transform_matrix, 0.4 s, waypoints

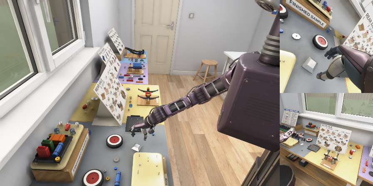R 464 -57 66, 0 0 -100, 100 8 0, 56, tips 13 5 105, 20 73 105, 5 73 105, -8 34 55, -18 33 50. Base. Camera 129 524 734, 44 -75 -50, -85 -52 3
matrix: -0.084 0.996 0.003 0.464 0.996 0.084 0.005 -0.057 0.005 0.003 -1.000 0.066; gripper: 0.056; thumb: 0.013 0.005 0.105; index: 0.020 0.073 0.105; middle: 0.005 0.073 0.105; ring: -0.008 0.034 0.055; little: -0.018 0.033 0.050
base: 0.000 0.000 0.000

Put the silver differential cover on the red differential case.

matrix: -0.092 0.996 -0.004 0.462 0.996 0.092 0.001 -0.041 0.001 -0.004 -1.000 0.047; index: 0.020 0.074 0.105; ring: -0.008 0.034 0.056
